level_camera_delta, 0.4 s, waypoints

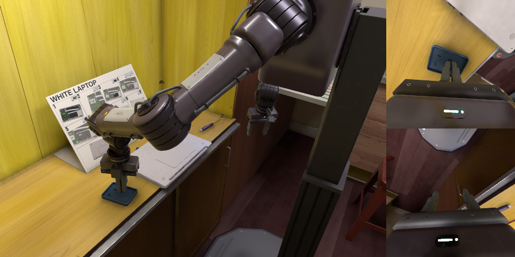R 307 684 1069, -3 99 17, -98 0 -18, 60. L -200 706 730, -1 100 0, 100 1 -8, 4. Base. Camera 1501, 3 54 84, 100 -5 0

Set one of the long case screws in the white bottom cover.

R500500500500500500500 L497494510500500500502 B500500500
